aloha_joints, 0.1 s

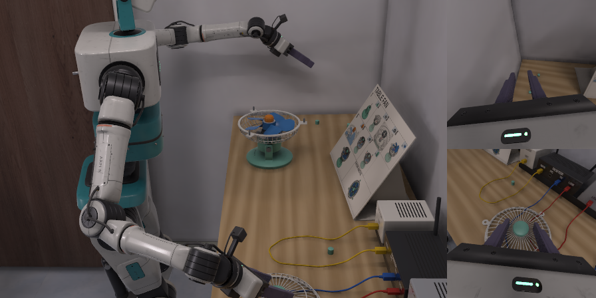R joints -18 36 47 81 -95 79 -75, 369 -553 60, 66 37 -66, 49 -87 0, 66. L joints 65 58 -60 78 -128 48 30, 714 452 258, 79 8 -60, 10 -99 0, 34. Torso joints 391. Base. Camera 166 -1497 917, 9 89 -45, 99 -13 -5
[1.140, 1.012, -1.047, 1.364, -2.239, 0.829, 0.528, 0.27, -0.322, 0.630, 0.825, 1.420, -1.662, 1.387, -1.304, 0.52, 0.391, 0.000, 0.000, 0.000]

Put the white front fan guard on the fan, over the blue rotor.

[1.140, 1.012, -1.047, 1.364, -2.239, 0.829, 0.528, 0.27, -0.322, 0.630, 0.825, 1.419, -1.662, 1.386, -1.304, 0.26, 0.391, 0.000, 0.000, 0.000]
